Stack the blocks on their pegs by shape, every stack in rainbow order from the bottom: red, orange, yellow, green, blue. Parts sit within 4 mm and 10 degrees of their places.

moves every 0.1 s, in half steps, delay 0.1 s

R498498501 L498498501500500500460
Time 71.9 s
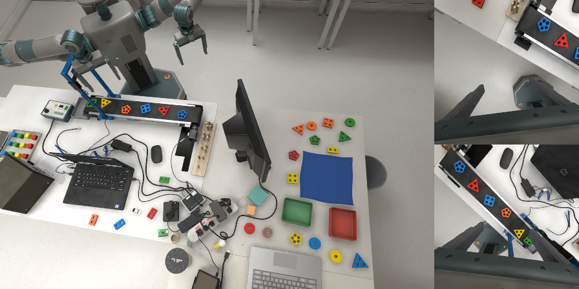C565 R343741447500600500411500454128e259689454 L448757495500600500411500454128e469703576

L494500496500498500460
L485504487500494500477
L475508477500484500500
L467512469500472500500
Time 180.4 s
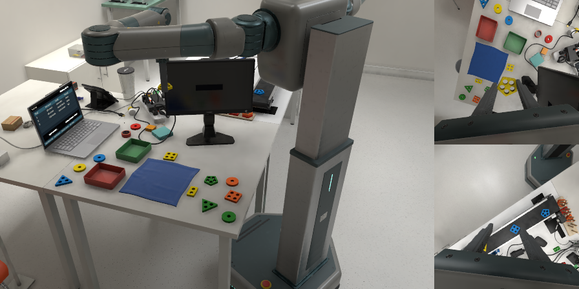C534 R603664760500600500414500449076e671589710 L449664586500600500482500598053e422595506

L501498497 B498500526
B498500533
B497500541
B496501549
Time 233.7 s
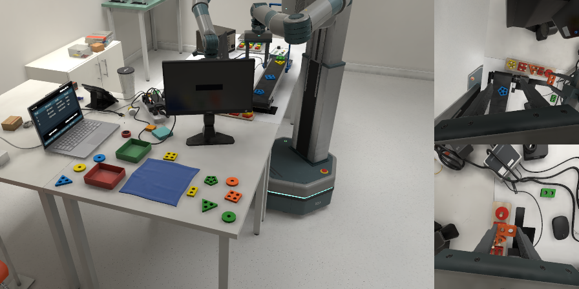C534 R493726709501600501536499593051e479614782 L548684694500600500400500499078e578613615

R514536471
R507528488
R504518499
R501506502498500501500
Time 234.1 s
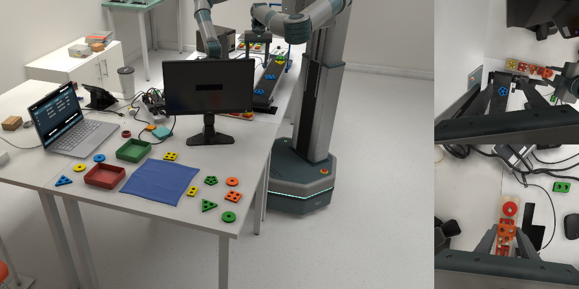C534 R495732703501600500535499594051e482620774 L548684694500600500400500499078e578613615

hold
hold
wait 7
R501500504
hold
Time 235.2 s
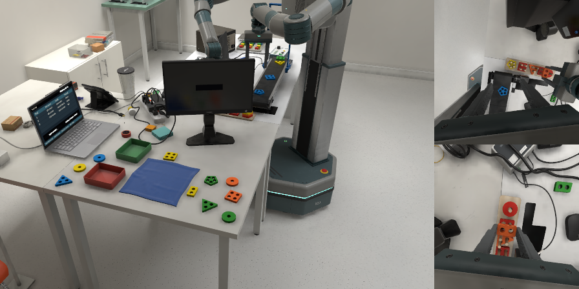C534 R495732703500600500535500594051e482620774 L548684694500600500400500498078e578613615

hold
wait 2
R501502502501498502500
R499504503
R499508503499498503500
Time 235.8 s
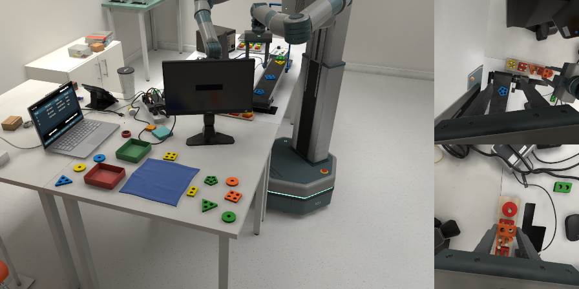C534 R495733704500600500535500594051e482620775 L548684694500600500400500498078e578613615

R502510503
R502512503
R502512503
R501512502
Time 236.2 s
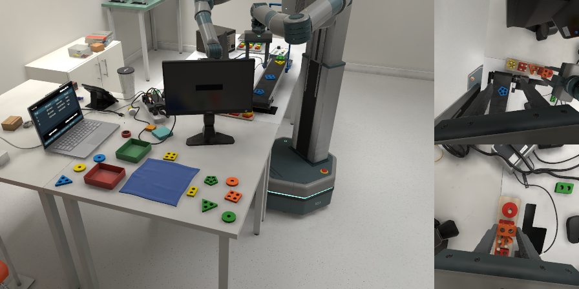C534 R495735704499600500534500594051e482621774 L548684694500600500400500498078e578613615

R501512502
R501512502
R501512502
R501512502
